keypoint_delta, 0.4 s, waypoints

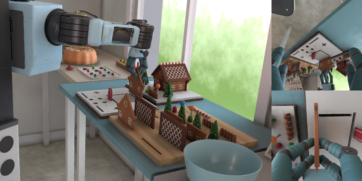R 27 396 1587, 0 100 -1, -89 0 -46, 2, tips 19 -9 131, 19 9 131, -19 9 130, -19 -9 130. L -388 296 1638, 51 85 -14, 30 -3 95, 112, tips 19 66 131, 19 -66 131, -19 -66 131, -19 66 131. Base. Camera 1352, 2 29 96, 100 -6 0

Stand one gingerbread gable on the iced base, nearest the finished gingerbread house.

R501502500495501498503501502t500508497i500487494m500489495r500510495 L500500500 B500500500
